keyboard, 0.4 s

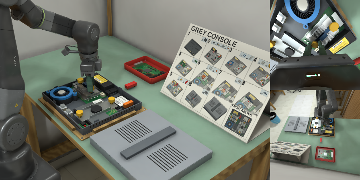R -171 680 1155, 0 100 0, 6 0 100, 23. Base. Camera 734, 0 52 86, 100 0 0

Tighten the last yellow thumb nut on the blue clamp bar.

> e40 x23
